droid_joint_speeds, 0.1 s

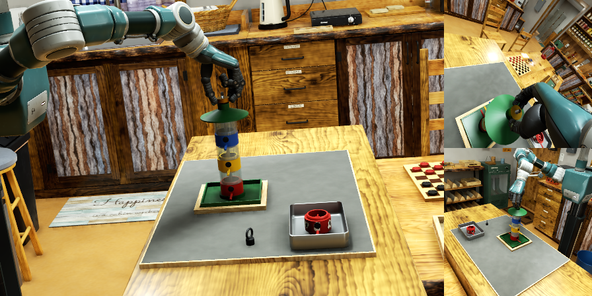R joints 119 35 -112 100 -90 51 -142, 582 -19 270, -1 0 -100, 86 50 -1, 27, tips 15 25 124, 24 67 126, 6 67 125, -10 40 66, -21 39 59. Torso joints 729. Base. Camera 790 -1610 644, -13 95 -30, 99 11 -10

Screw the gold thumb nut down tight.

[0.23, -0.42, -0.20, 0.10, -0.48, 0.76, 2.15, 0.90, -0.009, -0.043, 0.008, 0.000, 0.019, -0.001, -0.003, 0.023, -0.002, 0.000, 0.000, 0.000, 0.000, 0.000, 0.000, -0.001, 0.000, 0.000, 0.00]
